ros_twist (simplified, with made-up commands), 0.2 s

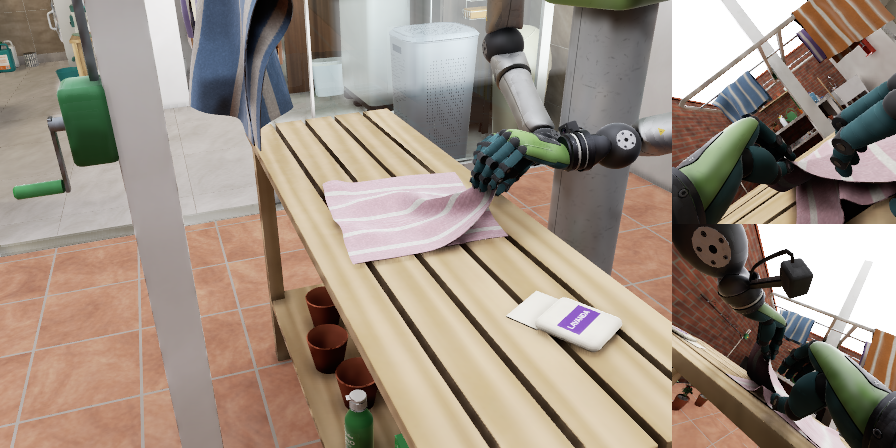R 340 32 766, 87 20 -45, 44 9 89, 31, tips 15 24 124, 21 70 125, 4 70 126, -12 70 122, -27 72 109. L 436 75 807, 67 -38 -64, -56 32 -76, 0, tips 13 -39 125, 24 -48 125, 4 -50 126, -13 -47 122, -28 -49 110. Camera 1156 713 1217, -50 -74 -45, -81 58 -5

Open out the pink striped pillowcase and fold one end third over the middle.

right_twist: {linear: {x: 0.104, y: 0.016, z: -0.005}, angular: {x: 0.00, y: 0.00, z: 0.00}}
right_gripper: {position: 0.031}
right_thumb: {thumb_x: 0.000, thumb_y: 0.000, thumb_z: 0.000}
right_index: {index_x: 0.000, index_y: 0.000, index_z: 0.000}
right_middle: {middle_x: 0.000, middle_y: 0.000, middle_z: 0.000}
right_ring: {ring_x: 0.000, ring_y: 0.000, ring_z: 0.000}
right_little: {little_x: 0.000, little_y: 0.000, little_z: 0.000}
left_twist: {linear: {x: 0.000, y: 0.000, z: 0.000}, angular: {x: 0.00, y: 0.00, z: 0.00}}
left_gripper: {position: 0.000}
left_thumb: {thumb_x: 0.000, thumb_y: 0.000, thumb_z: 0.000}
left_index: {index_x: 0.000, index_y: 0.000, index_z: 0.000}
left_middle: {middle_x: 0.000, middle_y: 0.000, middle_z: 0.000}
left_ring: {ring_x: 0.000, ring_y: 0.000, ring_z: 0.000}
left_little: {little_x: 0.000, little_y: 0.000, little_z: 0.000}
